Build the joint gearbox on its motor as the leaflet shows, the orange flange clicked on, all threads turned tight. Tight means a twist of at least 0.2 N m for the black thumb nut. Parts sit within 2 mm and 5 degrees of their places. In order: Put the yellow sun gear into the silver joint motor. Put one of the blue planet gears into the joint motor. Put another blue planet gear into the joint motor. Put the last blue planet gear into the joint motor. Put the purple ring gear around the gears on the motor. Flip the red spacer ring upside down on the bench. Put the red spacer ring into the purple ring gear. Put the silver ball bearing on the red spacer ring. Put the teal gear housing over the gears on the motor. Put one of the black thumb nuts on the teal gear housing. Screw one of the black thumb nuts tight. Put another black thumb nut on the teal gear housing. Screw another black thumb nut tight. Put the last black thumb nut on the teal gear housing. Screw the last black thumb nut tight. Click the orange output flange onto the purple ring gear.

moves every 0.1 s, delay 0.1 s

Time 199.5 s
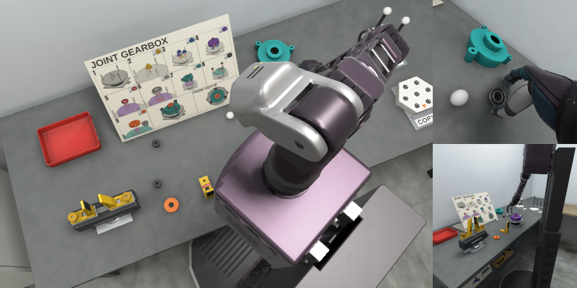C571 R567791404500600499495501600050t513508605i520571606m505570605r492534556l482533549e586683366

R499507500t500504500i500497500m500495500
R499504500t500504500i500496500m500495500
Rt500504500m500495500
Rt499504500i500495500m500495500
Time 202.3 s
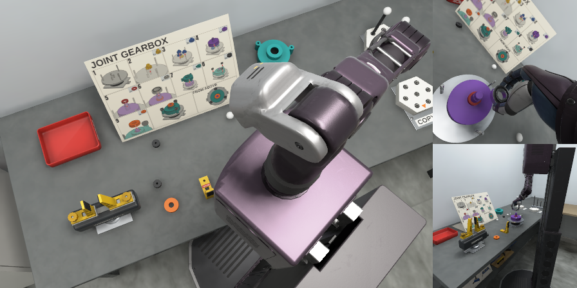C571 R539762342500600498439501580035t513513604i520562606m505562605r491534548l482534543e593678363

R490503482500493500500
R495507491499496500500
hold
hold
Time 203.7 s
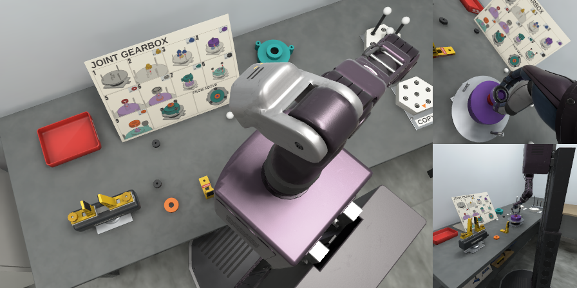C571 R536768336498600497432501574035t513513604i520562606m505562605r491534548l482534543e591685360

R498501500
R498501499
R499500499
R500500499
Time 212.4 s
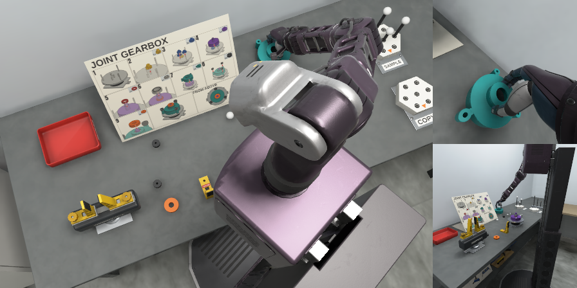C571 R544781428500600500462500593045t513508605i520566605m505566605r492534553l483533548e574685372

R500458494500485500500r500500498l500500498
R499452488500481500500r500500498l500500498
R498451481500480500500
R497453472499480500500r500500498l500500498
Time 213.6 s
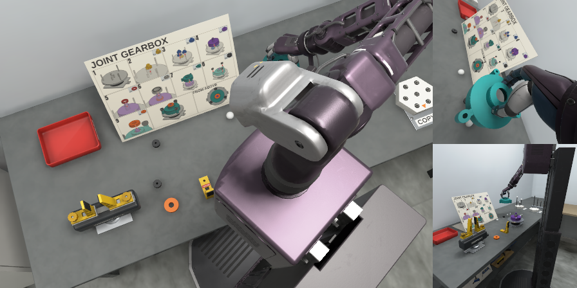C571 R541743389500600500409500541045t512508604i520566605m505565605r492534548l482534543e596644371

R492498443499479500500
R492499443499479500500
R492499444499480500500
R492500444499480500500
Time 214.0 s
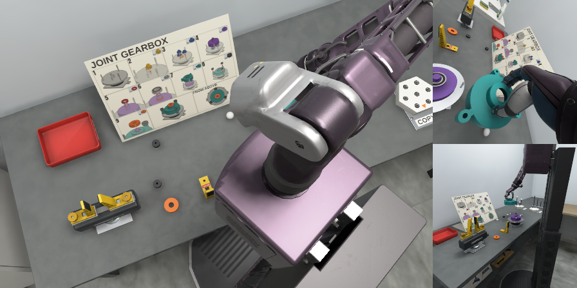C571 R539743367500600500401500513045t512508604i520566605m505565605r492535547l482535543e597642370

R492501444499480500500
R493503446499480500500
R494507451500480499500
R495514460500479499500
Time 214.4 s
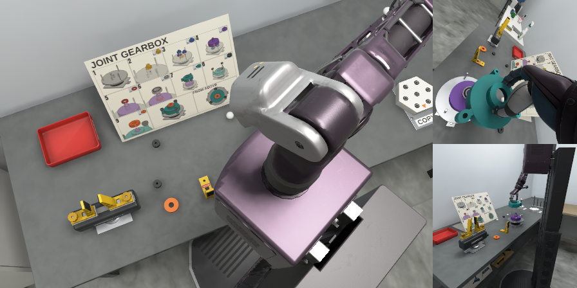C571 R537744345500600499401500486045t512508604i520566605m505565605r492535547l482535543e596647371

R496519473499482500500
R497522486499487500500
R498519495500493500500
R498510499500497500500
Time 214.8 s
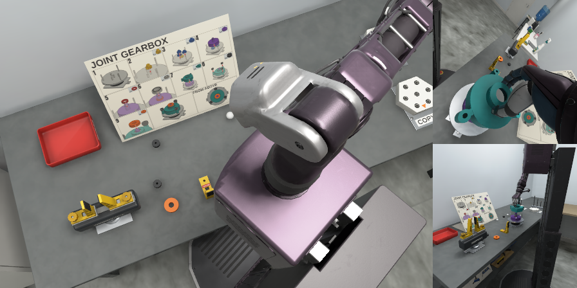C571 R536751336501600499406500465045t512508604i520566605m505565605r492535547l482535543e594658371

hold
hold
hold
R497508500500499499500
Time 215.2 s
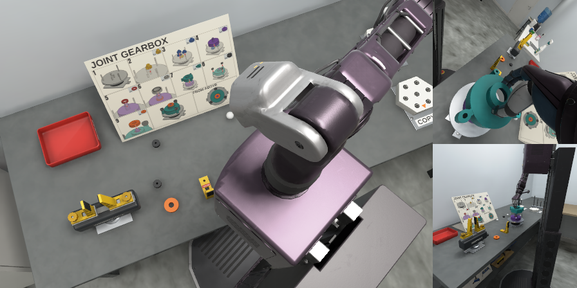C571 R536753336500600499407500463045t512508604i520566605m505565605r492535547l482535543e593660371

R495516500500498500500
R496517500500498500500
R498512500
R499508500
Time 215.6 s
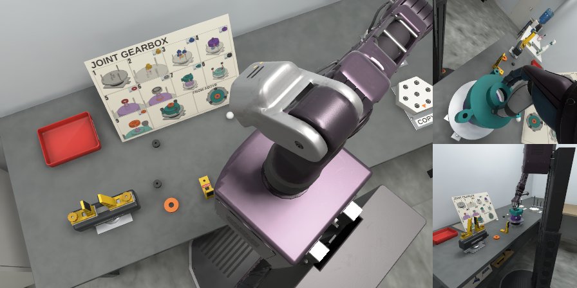C571 R535758336501600499408500461045t512508604i520566605m505565605r492535547l482535543e592664371

R499505499
R499503499
R499503499
R499503500
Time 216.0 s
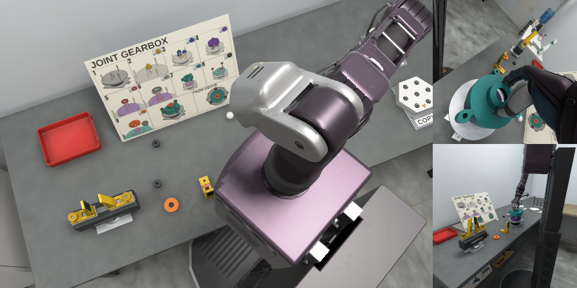C571 R535761336501600499408500461045t512508604i520566605m505565605r492535547l482535543e591666371

R499502500
R499501500
hold
hold
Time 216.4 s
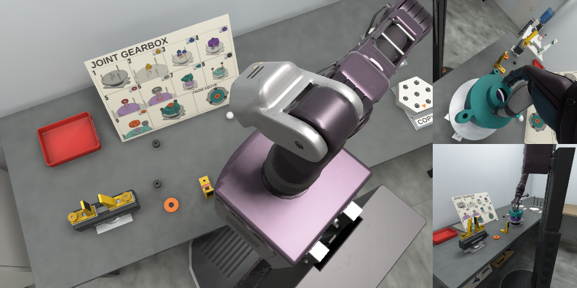C571 R535762336501600499408500461045t512508604i520566605m505565605r492535547l482535543e591667370

hold
R499505499
R499510499
R499512501
R499511502
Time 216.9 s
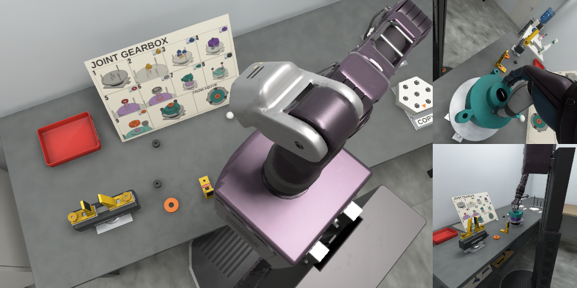C571 R535764336501600499408500461045t512508604i520566605m505565605r492535547l482535543e591669370

R499508502
R499505501
R499503501
hold
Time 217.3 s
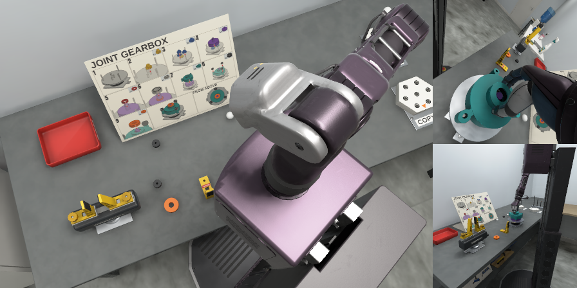C571 R535767336501600499408500461045t512508604i520566605m505565605r492535547l482535543e590671369

hold
R498501501
R498501500
R499501499
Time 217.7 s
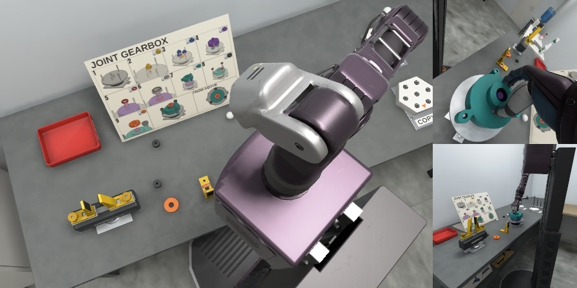C571 R535768336501600499408500461045t512508604i520566605m506565605r492535547l482535543e590672369

R500501500
hold
R500503500
R499504500
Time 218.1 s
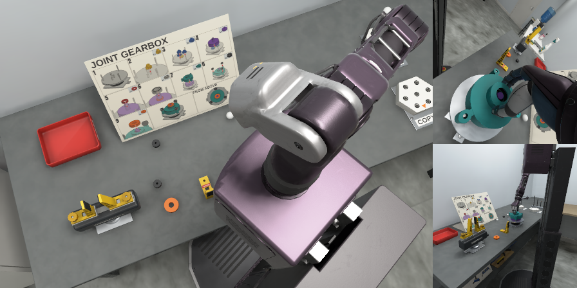C571 R535768336501600499408500461045t512508604i520566605m505565605r492535547l482535543e590672369

hold
hold
R499500500t503523497m499489498r499501499
R499497499
R499498500
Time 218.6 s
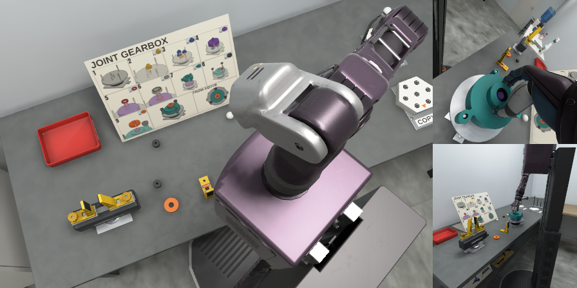C571 R535768336501600499408500461045t512508604i520566605m505565605r492535547l482535543e590672369

R499500500
R499501500
R500500499
R500500499
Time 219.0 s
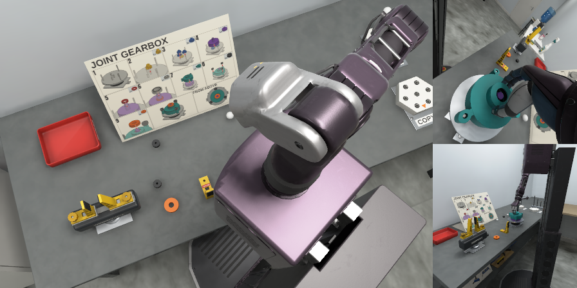C571 R535768336501600499408500461045t512508604i520566605m505565605r491536547l482535543e590672369

R499500498
hold
R498499498
R497499499
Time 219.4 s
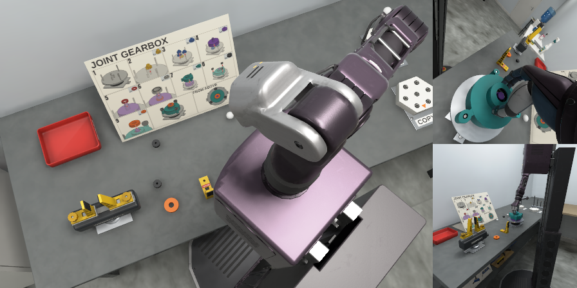C571 R535768336501600499408500461045t512508604i520566605m504565605r491536547l482535543e591672369

R497499500
R498499501
R498499502
R499499502
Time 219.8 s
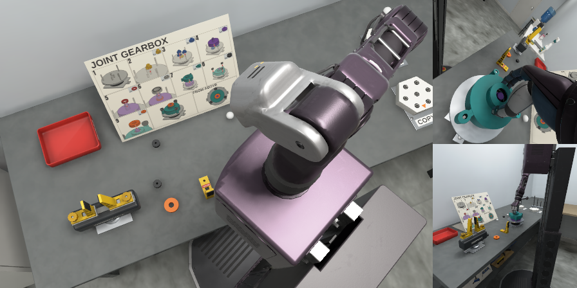C571 R535768336501600499408500461045t512507604i520565605m504565605r491536547l482535543e590672369

R500500501
R501500500
R502500499
R501499498
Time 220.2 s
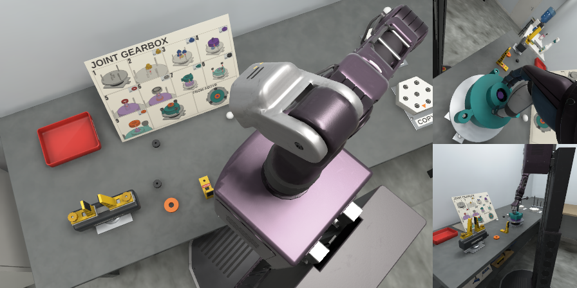C571 R535768336501600499408500461045t512507604i520565605m505565605r491536547l482535543e590672369

R500499497
R499499497
R497500497
R496499499
